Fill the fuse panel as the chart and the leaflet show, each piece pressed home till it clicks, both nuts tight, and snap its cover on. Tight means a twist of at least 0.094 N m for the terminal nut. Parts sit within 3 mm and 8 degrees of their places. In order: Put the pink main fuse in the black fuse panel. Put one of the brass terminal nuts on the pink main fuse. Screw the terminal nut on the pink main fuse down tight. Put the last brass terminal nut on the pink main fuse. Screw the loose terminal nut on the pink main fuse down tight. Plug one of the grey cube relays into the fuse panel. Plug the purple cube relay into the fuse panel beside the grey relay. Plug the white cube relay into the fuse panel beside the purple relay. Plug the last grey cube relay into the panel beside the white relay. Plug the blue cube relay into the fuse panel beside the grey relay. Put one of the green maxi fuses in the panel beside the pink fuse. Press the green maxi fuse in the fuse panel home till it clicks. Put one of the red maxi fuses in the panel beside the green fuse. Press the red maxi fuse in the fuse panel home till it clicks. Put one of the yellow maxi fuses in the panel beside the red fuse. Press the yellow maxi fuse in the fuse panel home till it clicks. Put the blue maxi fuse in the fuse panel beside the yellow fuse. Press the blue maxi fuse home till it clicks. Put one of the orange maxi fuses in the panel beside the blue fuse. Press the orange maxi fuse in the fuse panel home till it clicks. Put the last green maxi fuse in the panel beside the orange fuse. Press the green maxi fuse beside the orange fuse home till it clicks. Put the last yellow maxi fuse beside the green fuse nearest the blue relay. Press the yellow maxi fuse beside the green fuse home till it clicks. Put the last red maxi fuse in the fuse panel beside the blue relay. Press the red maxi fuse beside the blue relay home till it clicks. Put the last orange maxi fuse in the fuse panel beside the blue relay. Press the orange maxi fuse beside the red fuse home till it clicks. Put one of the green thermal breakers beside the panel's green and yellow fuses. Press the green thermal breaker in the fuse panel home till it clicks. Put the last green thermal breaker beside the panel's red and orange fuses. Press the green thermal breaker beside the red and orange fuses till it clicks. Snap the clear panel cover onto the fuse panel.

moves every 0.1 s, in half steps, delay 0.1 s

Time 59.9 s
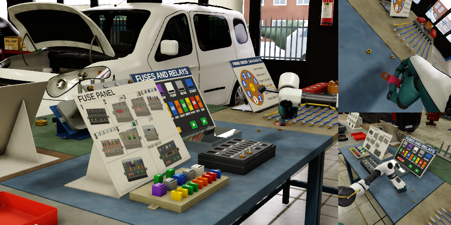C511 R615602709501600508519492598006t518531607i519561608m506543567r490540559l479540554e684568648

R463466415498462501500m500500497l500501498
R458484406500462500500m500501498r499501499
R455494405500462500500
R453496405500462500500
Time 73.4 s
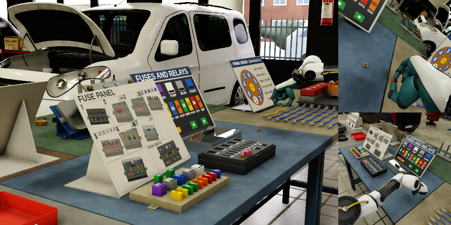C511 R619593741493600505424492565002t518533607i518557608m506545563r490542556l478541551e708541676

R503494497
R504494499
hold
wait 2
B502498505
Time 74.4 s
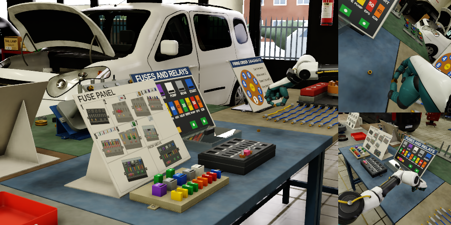C511 R608592737492600505421491561002t518533607i518557608m506545563r490542556l478541551e699541677

B519485550
B513489536
B506495517
hold
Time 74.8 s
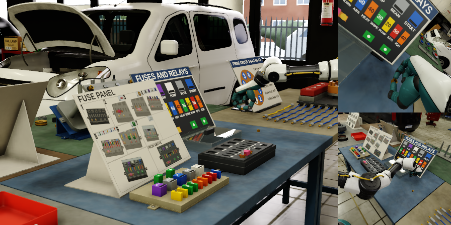C511 R571594724493600504413492548002t518533607i518557608m506545563r490542556l478541551e673540678

hold
hold
R500502500
hold
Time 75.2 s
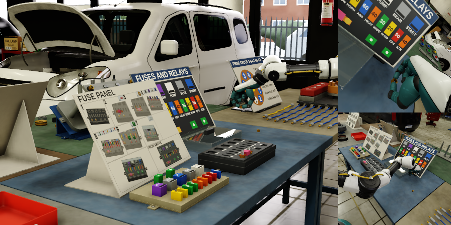C511 R574592723492600504413491548002t518533607i518557608m506545563r490542556l478541551e673541678

hold
hold
hold
hold
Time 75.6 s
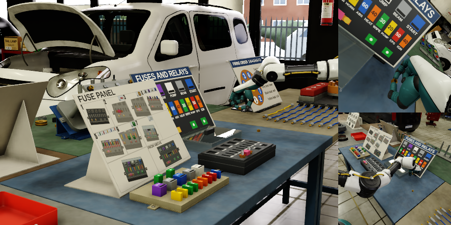C511 R573593724493600504413492548002t518533607i518557608m506545563r490542556l478541551e673541678

hold
R499498467
R496498437500498500500
R494496410500490500500
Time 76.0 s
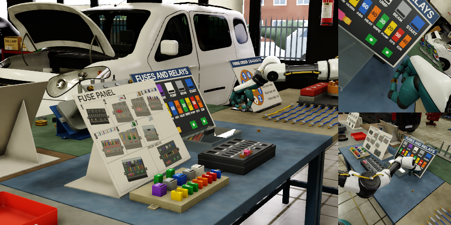C511 R573593720492600504413492548002t518533607i518557608m506545563r490542556l478541551e675541679

R493496398500484500500
R491496392498480501500
R490498388498480501500
R489498391498480499500
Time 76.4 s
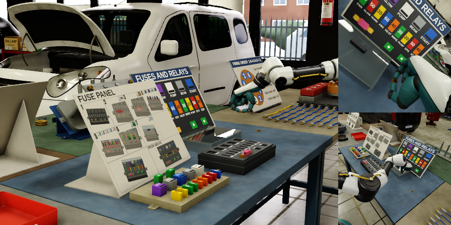C511 R571593700492600503408491538002t518533607i518557608m506545563r490542556l478541551e678540680

R488498389498480499500
R488498389498478501500
R490498388500478500500
R489498391500480500500
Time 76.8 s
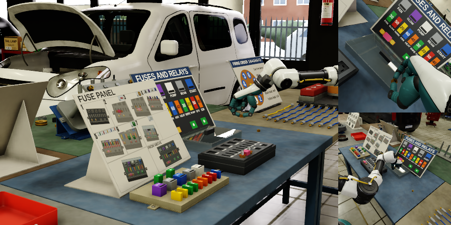C511 R568593680492600501404492526002t518533607i518557608m506545563r490542556l478541551e677548676

R488498389498480501500
R488500389498480501500
R488498389499478498500
R489498391499480498500
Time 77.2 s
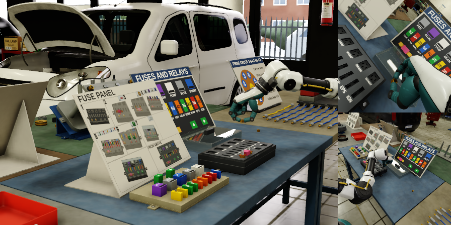C511 R566593655492600499401492511002t518533607i518557608m506545563r490542556l478541551e671566661

R488498389498480501500
R489498391498480501500
R489498391500480500500
R489498391500480500500
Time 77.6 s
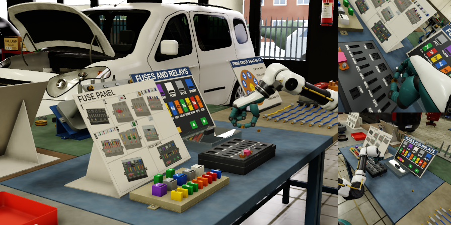C511 R563593633492600497400492496002t518533607i518557608m506545563r490542556l478541551e665576642

R489500391500482500500
R489498391
R489498393
R492504400
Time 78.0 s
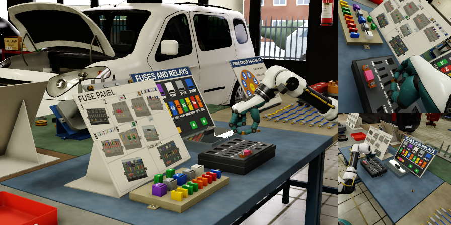C511 R561594614493600497401492487002t518533607i518557608m506545563r490542556l478541551e660581625

R494512416
R497526449
R500532477
R503524495
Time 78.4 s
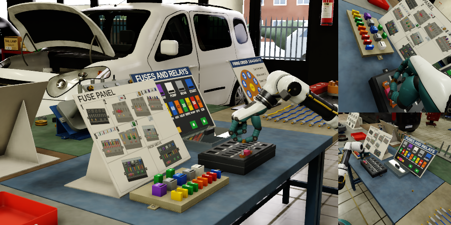C511 R559598597493600497401492487002t518533607i518557608m506545563r490542556l478541551e659583606

R502508499
R502498499
hold
hold
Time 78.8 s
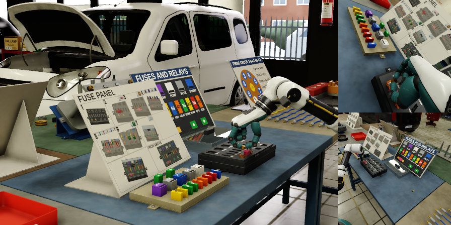C511 R559600597493600497401492487002t518533607i518557608m506545563r490542556l478541551e660583606

hold
hold
R500496500
hold
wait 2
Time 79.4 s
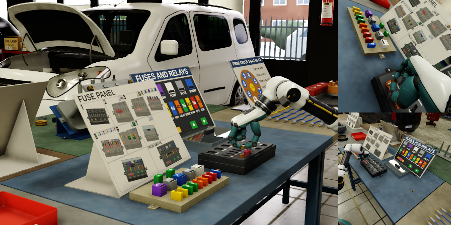C511 R558600597493600497401492487002t518533607i518557608m506545563r490542556l478541551e660583606

hold
R505500496500498500500
R507502496502496499500t500505498i502492496m500500499r500501500
R506504498502496499500
R502502499
R500502500
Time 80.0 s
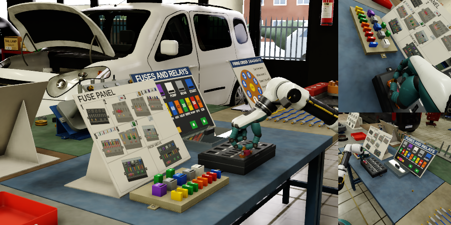C511 R559601597493600497401493485002t518533607i520557608m506545563r490543556l478541551e660583606

R498500501
hold
R500500500
R502502499
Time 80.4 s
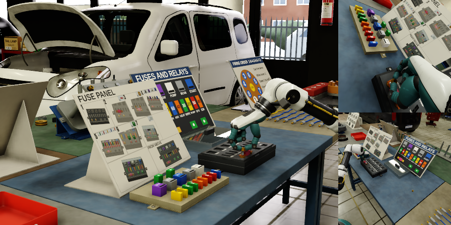C511 R558602597493600497401493485002t517533607i520557608m506545563r490543556l478541551e660583606

R502504499
R504506499
R504508499
R503508497
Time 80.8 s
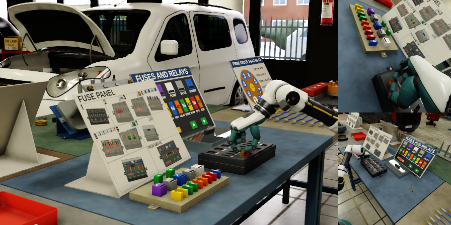C511 R558604597493600497401493485002t517533607i520557608m506545563r490543556l478541551e660583606

R503506497
R502496499
hold
hold
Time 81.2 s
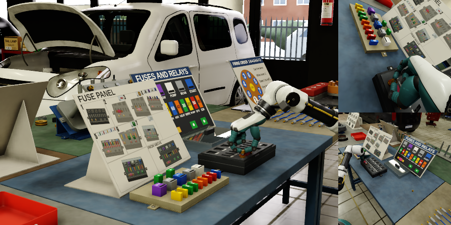C511 R558604597493600497401493485002t517533607i520557608m506545563r490543556l478541551e660583606

R503496497
hold
hold
R504498499500540500500t502506497i500492494
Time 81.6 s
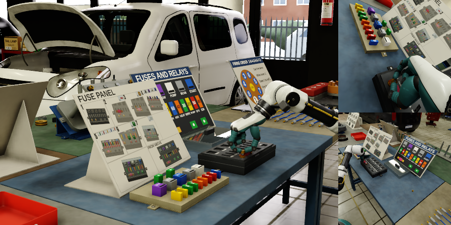C511 R558604597493600497401493485002t517533607i520557608m506545563r490543556l478541551e660583606

R504498499500582500500t502508496i501490493
R505498496500608500500
R506496498500614500500i502490494
R505496496500618500500
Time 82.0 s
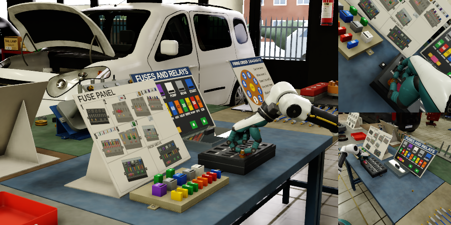C511 R559604597493600501413494548002t518533607i520557608m506545563r490543556l478541551e660581591

R505496496502620499500
R503496497502602501500
R504494499502558501500
hold
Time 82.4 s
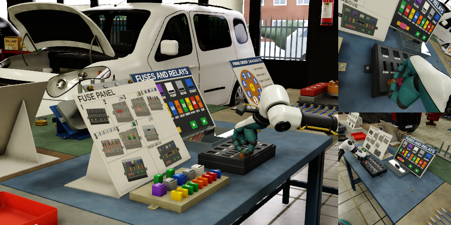C511 R559604597495600506461493592002t518533607i519557608m506545563r490543556l478541551e650572583

hold
hold
hold
R503494497494498495500t501505498i501494497
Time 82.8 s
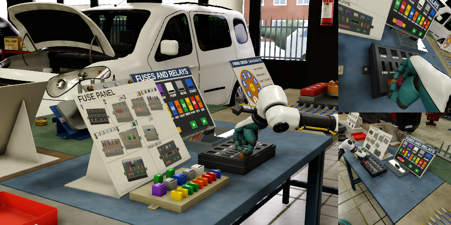C511 R559604597495600506461493592002t518533607i519557608m506545563r490543556l478541551e650572583

R503492497489488491500t500501500i500499500
R501490498489448491500t500498500i500502500
R501490498496408495500t500496500i500504500
R504492499500386500500i500503499
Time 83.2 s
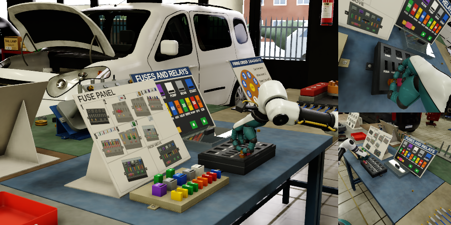C511 R559603597501600499433501574006t518531607i519560608m506545563r490543556l478541551e653576587

R502494499501382502500t500499500
R500496500501380502500
R498498499501380502500i499501500m500499505r500499504l500499503
R499496498499380502500t499501500m500498507
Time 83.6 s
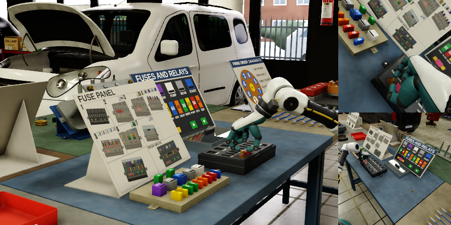C511 R559603597500600501400500500008t518530607i519562608m506544564r490542557l478541552e658582601

R499496498498380501500i499501500m500499508r500497504
R501494498500382500500m500500506r500499505l501498503
R501496498500382500500m500501504r500499505l501498503
R501496498498384499500m500500502r500501503l501499503
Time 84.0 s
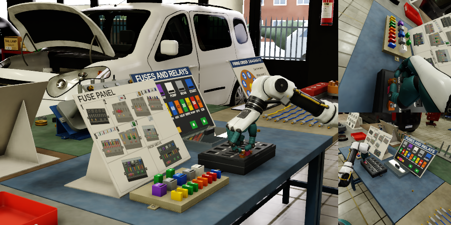C511 R559603597500600501433501426007t518531607i518563608m506543573r490540564l479539557e650575616

R501494498498386499500m500500502r500500502
R501496498498404499500l500500502
R503498497498422501500
R504502499500434500500
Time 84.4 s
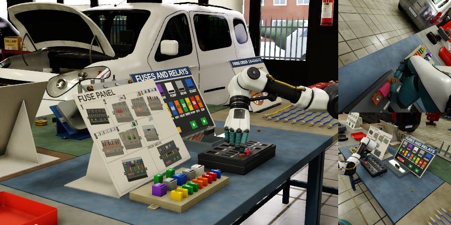C511 R559604596500600500495500400007t518531607i518563608m506543574r490540566l479538559e635561615

R504500499500442500500
R503498497500464500500
hold
hold
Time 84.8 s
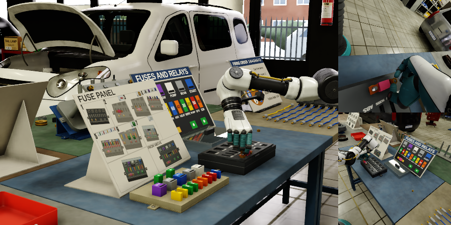C511 R559604596500600499523500403007t517531607i518563608m506543574r490540566l479539559e628551611

hold
hold
hold
R506498498
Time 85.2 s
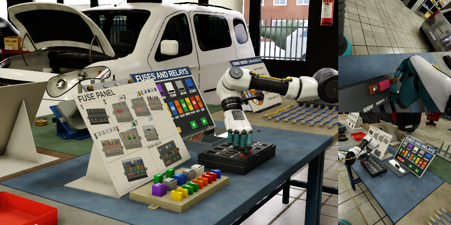C511 R559604596500600500522500403007t517531607i518563608m506543574r490540566l479539559e628551611

Rt500500499
hold
hold
R504496499500502500500t500504500i500495500
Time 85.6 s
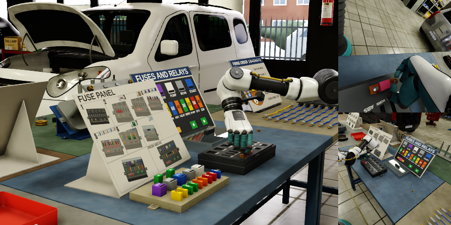C511 R559604596500600500522500403006t517531606i518563608m506543574r490540566l479539559e628551611

R502494499500504500500t500504501
R502494499500504500500i501495500
R504496499500508500500t500498500i500499499
R504498499502530499500t501503498i501495497m500500499r500500499l500501499
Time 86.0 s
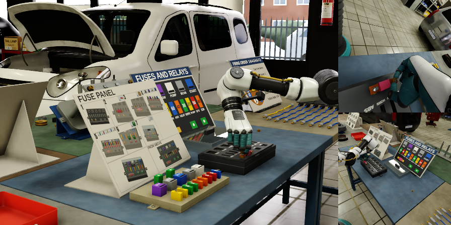C511 R559604596500600500520500402002t517534607i518559609m506543574r490540566l479539559e628552611

R502498499502554499500t501508495i502491494m500500497r500500497l501501498
R502496501500566500500t501512494i502488494l501501497
R504496501498580501500m500500497r500500497
R504498501500598500500t501511494i503487493m500500497r500500497l500500498
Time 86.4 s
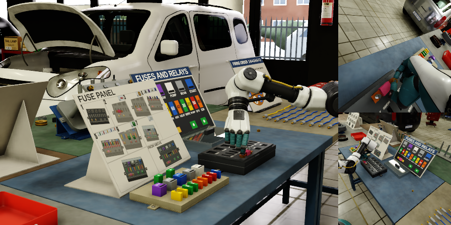C511 R559604597500600500476500403001t518535606i518559608m507543571r490540563l479540556e640566617

R504498501500612500500m500500497r500500497l500500498
R506498500500618500500m500500497r500500497l500501498
R506498498501620502500t502511495i497487492m500500497r500501497l500501498
R506498498501620502500
